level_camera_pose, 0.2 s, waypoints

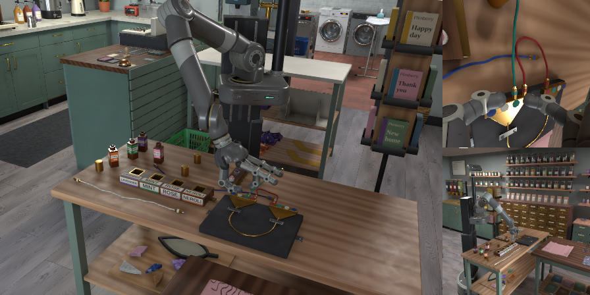R 120 694 1153, 48 85 -21, 78 -52 -35, 27, tips 0 -28 157, 30 123 158, 0 22 160, -30 124 157. Base. Camera 746, 2 42 91, 100 -5 0
R530674538548585479578448465027t500500500i500500500m500500500r500500500 B500500500

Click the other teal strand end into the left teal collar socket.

R532669545548585478578447466025t500503501i500501499m500501500r500501499 B501500500
